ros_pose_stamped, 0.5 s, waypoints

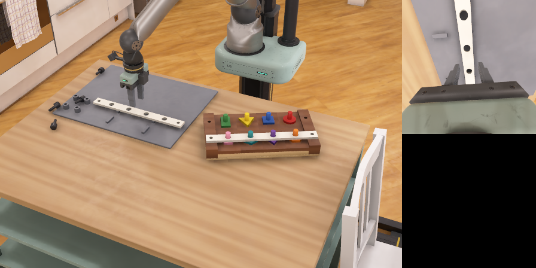R 561 -192 73, 0 -1 -100, -100 0 0, 44. Camera 1871 694 1098, -72 -35 -60, -43 90 -1
pose: {position: {x: 0.5611, y: -0.1920, z: 0.0734}, orientation: {x: 0.706, y: -0.709, z: 0.004, w: 0.003}}
gripper: {position: 0.0438}

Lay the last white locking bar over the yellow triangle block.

pose: {position: {x: 0.5627, y: -0.1919, z: 0.0308}, orientation: {x: 0.706, y: -0.709, z: -0.002, w: 0.001}}
